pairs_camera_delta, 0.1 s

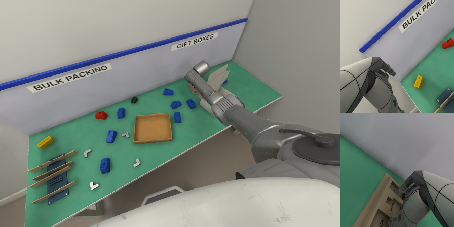R 197 -230 1009, 25 52 82, -18 -80 57, 36, tips 13 14 134, 17 83 135, 7 49 68, -11 47 60. L -678 119 491, 0 59 81, 30 77 -56, 74, tips 9 10 133, 16 -112 134, 7 -47 82, -10 -44 72. Base. Head -18 54. Camera 700, 0 -59 -81

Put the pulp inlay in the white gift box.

R: position x=+0 y=+0 z=+0 grip=-15 thumb thumb_x=+1 thumb_y=+14 thumb_z=-2 index index_x=+1 index_y=-14 index_z=-2 middle middle_x=+0 middle_y=+0 middle_z=+0 ring ring_x=+0 ring_y=+0 ring_z=+0 | L: position x=+0 y=+0 z=+0 rotation rx=+0.0 ry=-0.1 rz=+0.0 grip=+1 thumb thumb_x=+0 thumb_y=+0 thumb_z=+0 index index_x=+0 index_y=+0 index_z=+1 middle middle_x=+0 middle_y=+0 middle_z=-2 ring ring_x=+0 ring_y=+0 ring_z=+0 | base forward=+0 left=+0 turn_left=+0.0
